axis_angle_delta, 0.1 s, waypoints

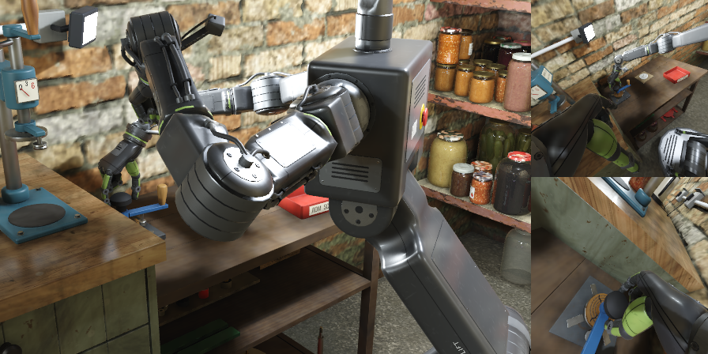R 630 -83 107, 0 -1 -100, 48 88 -1, 37, tips 17 12 125, 16 83 126, 6 45 63, -10 42 56, -22 42 51. L 289 227 409, -20 -26 -95, -77 64 -1, 72, tips 15 12 123, 15 -106 124, 6 -44 74, -10 -40 66, -21 -39 60. Base. Camera -223 1167 750, 33 -87 -37, -93 -36 1

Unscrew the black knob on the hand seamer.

right position: -0.1 0.2 0.1; rotation: 0.03 0.02 -1.00 18.0; gripper: 3.7; thumb: -0.2 -0.1 0.0; index: 0.0 0.1 0.0; middle: 0.0 -0.2 0.7; ring: 0.0 -0.2 0.6; little: 0.1 -0.2 0.5
left position: -0.1 -0.1 0.0; rotation: 0.61 -0.79 -0.09 0.1; gripper: 7.1; thumb: 0.0 0.0 0.0; index: 0.0 0.0 0.0; middle: 0.0 0.0 0.1; ring: 0.0 0.0 0.0; little: 0.0 0.0 0.0
base: 0.0 0.0 0.0
